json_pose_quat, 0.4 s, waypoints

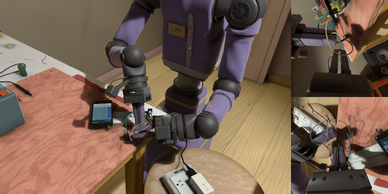R 372 43 43, 29 39 -88, 23 -92 -33, 1. L 414 68 44, 54 -81 -23, 30 44 -85, 7. Camera 769 357 477, -66 -49 -57, -62 79 3
{"right": {"position": [0.372, 0.043, 0.043], "rotation": [0.187, -0.965, -0.085, -0.165], "gripper": 0.001}, "left": {"position": [0.414, 0.068, 0.044], "rotation": [0.328, -0.028, 0.783, -0.528], "gripper": 0.007}}

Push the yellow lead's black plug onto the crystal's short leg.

{"right": {"position": [0.379, 0.045, 0.043], "rotation": [0.192, -0.964, -0.096, -0.159], "gripper": 0.000}, "left": {"gripper": 0.008}}
